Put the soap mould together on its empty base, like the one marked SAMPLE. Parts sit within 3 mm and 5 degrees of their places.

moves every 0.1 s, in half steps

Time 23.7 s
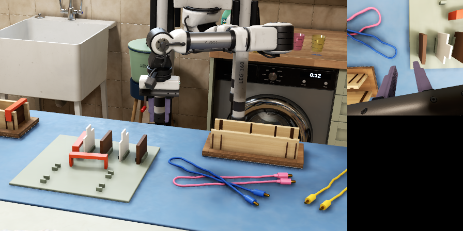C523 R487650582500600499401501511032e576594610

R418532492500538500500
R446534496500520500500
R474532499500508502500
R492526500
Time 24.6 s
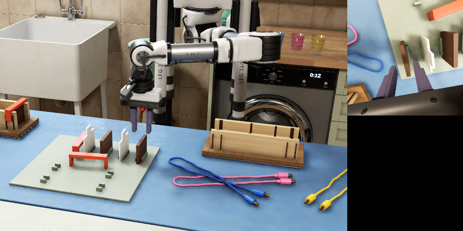C523 R478658582500600499403500524032e566599603

R500554500
R500558502
R498544502500500500468
R500530500
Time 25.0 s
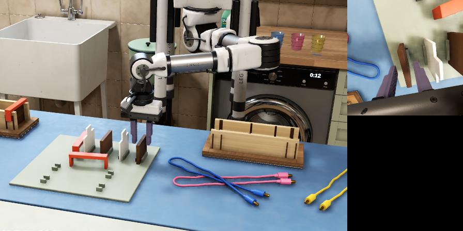C523 R478668582500600499403500524032e566604603

R500520500
R500510500
R500504500
hold
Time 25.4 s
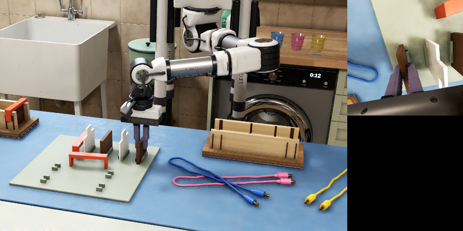C523 R478671582500600499403500524009e565605602

hold
hold
hold
R500474500
R502446500
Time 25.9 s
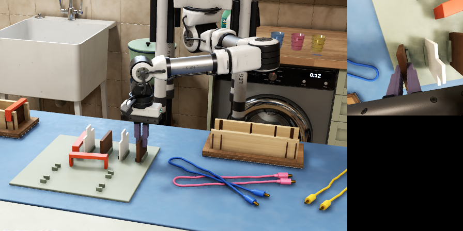C523 R478667582500600499403500524009e566604603

R514416501
R530402502
R552406504e545460533
R574422506e559472544
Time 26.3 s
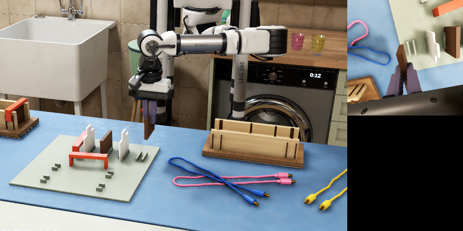C523 R485649582500600499403500524009e571595607

R594442508e571484554
R606460508
R610476509
R612488509
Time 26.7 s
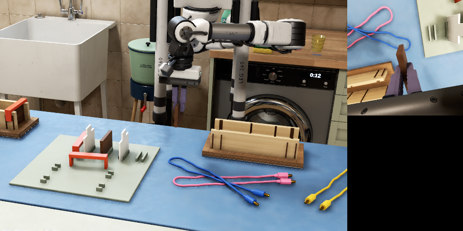C523 R507641584500600499403500524009e587593620

R614496510
R614500510
R614500510
R614500510
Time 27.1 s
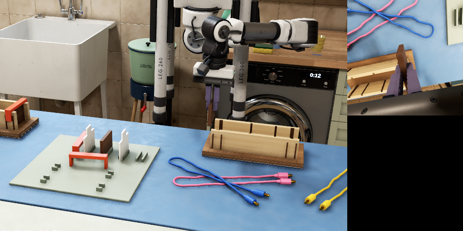C523 R531641585500600499403500524009e602596637

R614500512e543492592
R612500509e536486590
R614502510e530498585
R614504510
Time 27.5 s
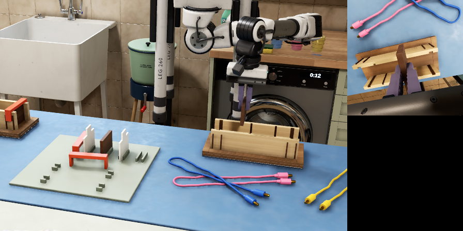C523 R555641587500600500403500524009e610596655

R614504510
R612506509
R612510509
R610514509
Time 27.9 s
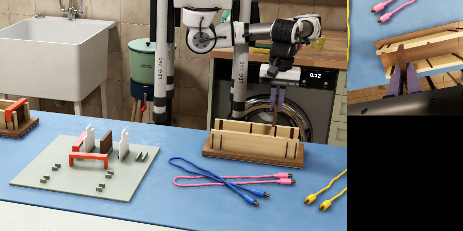C523 R579643588500600500403500524009e615600669

R592522508
R566528505
R534530503
R512526500
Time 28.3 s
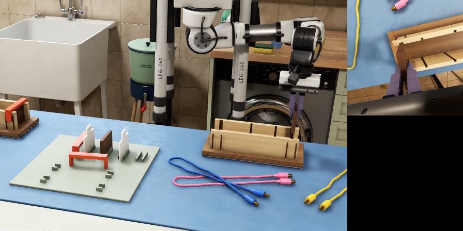C523 R591648589500600500403500524009e616603676

R500516500
hold
hold
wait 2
R500504500
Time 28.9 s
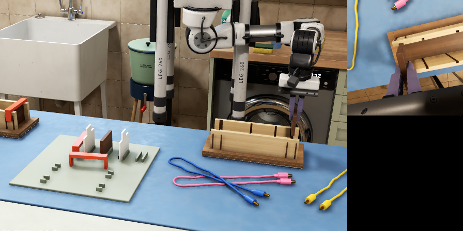C523 R591650589500600500403500524009e616604676

R500508498500498500500
R500510498
R500510500
R500512502
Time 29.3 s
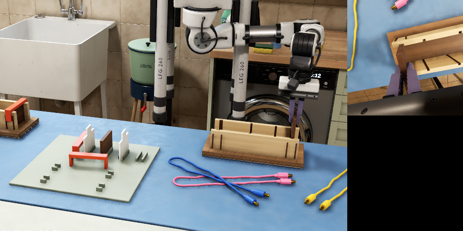C523 R591652589500600500403500523009e616605676

R500512500
R500512500
R500512500
R500512500
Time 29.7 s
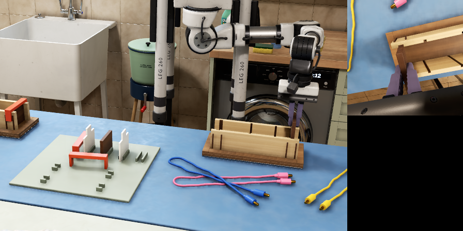C523 R591655589500600500403500523009e616606676

R500512500
R500512500
R500512500
R500510500
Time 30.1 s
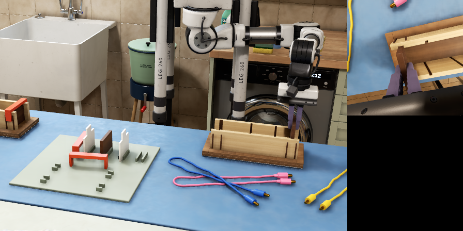C523 R591657589500600500403500523009e616608676

R500512500
R500512500
R500512500
R500510500
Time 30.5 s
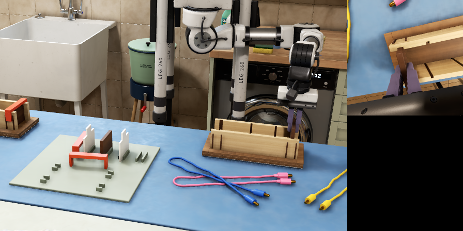C523 R591660589500600500403500523009e616609676

R500512500
R500512500
R500512500
R500510500
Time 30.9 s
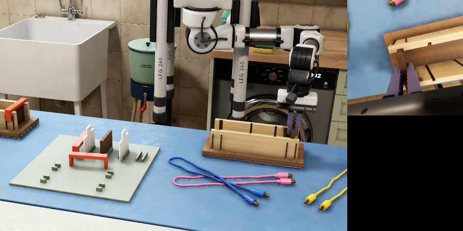C523 R591662589500600500403500523009e616610676

R498512500
R498512500
R500512500
R500510500
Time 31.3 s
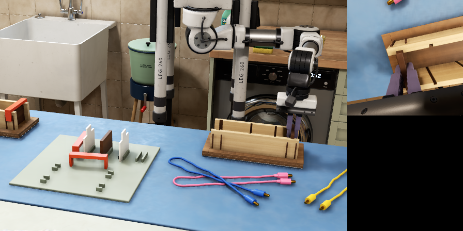C523 R591665589500600500403500523009e616611676

R500512500
R500512500
R500512500500500500514
R500510500
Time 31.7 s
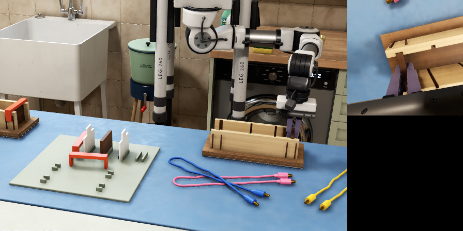C523 R591667589500600500403500523009e616612676

R500506500
R500502500
hold
hold
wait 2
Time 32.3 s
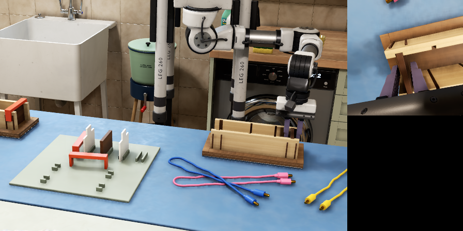C523 R591668589500600500403500523023e616613676

R500476500e500494498
R496452499500500500509
R471438501
R441438499
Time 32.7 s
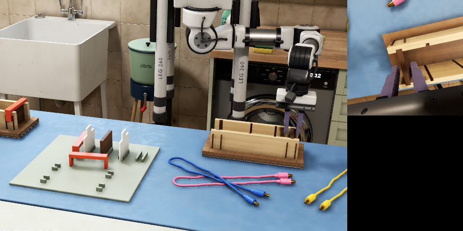C523 R589660589500600500403500523029e616609676

R413452497
R398470499
R393484498
R391488497
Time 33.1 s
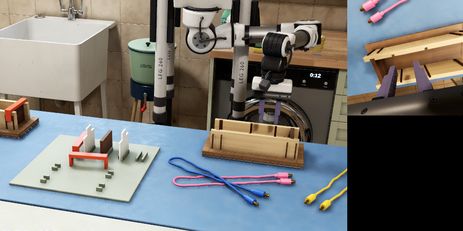C523 R569652589501600500403501523032e615604667

R391490497
R391492497500502500500e480490427
R391496497e476496422
R391498497e469490419
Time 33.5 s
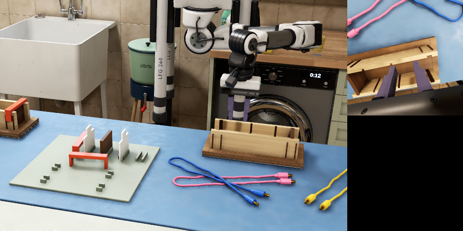C523 R546650589501600500403501524032e610601652

R393498498
R390498499
R391498497
R391500497
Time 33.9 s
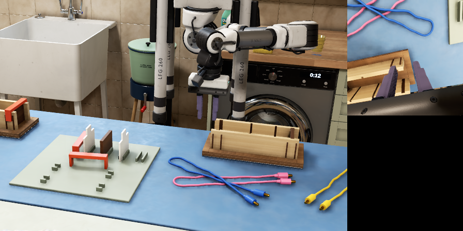C523 R523650589501600500403501524032e601598635

R391502497
R391502497
R391500497e424496420
R391500495
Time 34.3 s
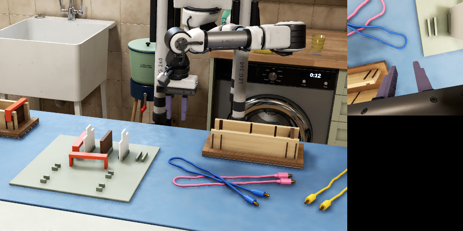C523 R500650589501600500403501524032e586595618

R391504497
R391504497
R391504497
R391506497
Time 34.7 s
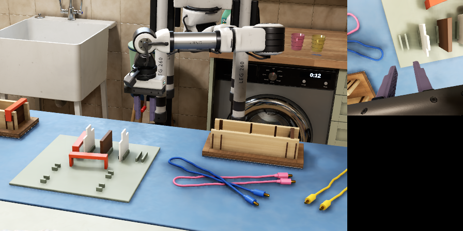C523 R477651589501600500403501524032e566593604

R393508498
R395512496
R411516497
R431522499
